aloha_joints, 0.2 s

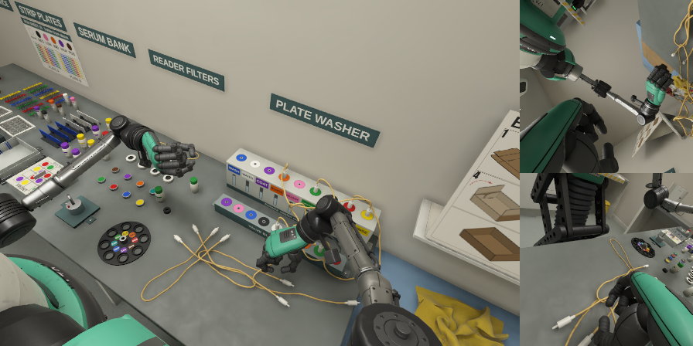R joints 80 46 -101 77 125 -80 -96, 416 -207 66, -16 -8 -98, -51 86 1, 6, tips 18 32 107, 18 62 108, 7 44 74, -10 40 66, -21 39 60. L joints 21 27 -12 97 122 -78 -164, 464 61 278, 54 -84 10, 84 54 0, 6, tips 17 -32 106, 18 -62 108, 6 -44 74, -10 -40 66, -21 -39 59. Torso joints 352. Base. Camera 77 -306 754, 63 32 -70, 51 -86 7
[0.373, 0.476, -0.214, 1.698, 2.133, -1.366, -2.863, 0.06, 0.017, -0.032, 0.106, 0.018, -0.062, 0.108, 0.006, -0.044, 0.074, -0.010, -0.040, 0.066, -0.021, -0.039, 0.059, 1.400, 0.807, -1.767, 1.343, 2.178, -1.405, -1.667, 0.07, 0.018, 0.032, 0.107, 0.018, 0.062, 0.108, 0.007, 0.044, 0.074, -0.010, 0.040, 0.066, -0.021, 0.039, 0.060, 0.352, 0.000, 0.000, 0.000]

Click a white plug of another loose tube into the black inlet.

[0.374, 0.476, -0.214, 1.696, 2.134, -1.367, -2.863, 0.06, 0.018, -0.032, 0.106, 0.018, -0.062, 0.107, 0.006, -0.044, 0.074, -0.010, -0.039, 0.066, -0.021, -0.039, 0.059, 1.399, 0.693, -1.812, 1.272, 2.071, -1.602, -1.896, 0.07, 0.018, 0.031, 0.107, 0.018, 0.062, 0.108, 0.007, 0.044, 0.074, -0.010, 0.040, 0.066, -0.021, 0.039, 0.060, 0.352, 0.000, 0.000, 0.000]
